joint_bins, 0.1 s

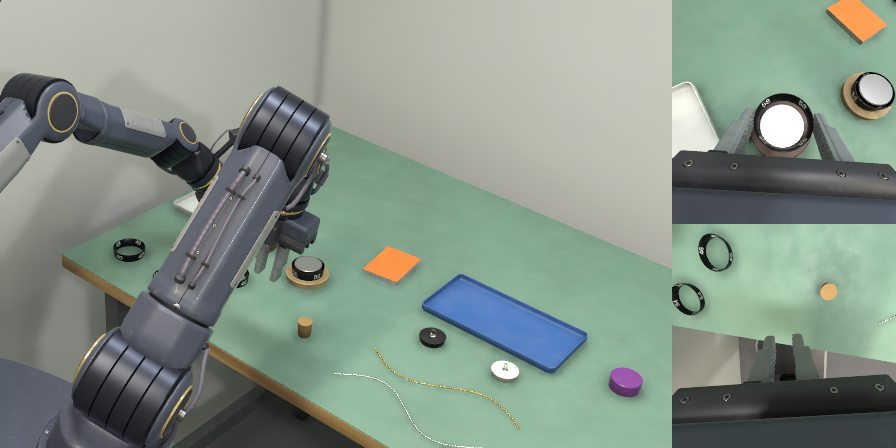R joints -8 41 2 86 -14 55 18, 527 -116 132, 0 17 -99, 0 -99 -17, 18. L joints -8 72 -11 51 37 32 109, 753 43 59, 48 -49 -73, -71 -71 1, 65. Torso joints 515. Camera -703 -791 1090, 77 36 -53, 46 -88 8

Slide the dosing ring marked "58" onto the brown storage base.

128 128 128 128 128 128 128 42 129 129 129 128 128 127 126 124 128
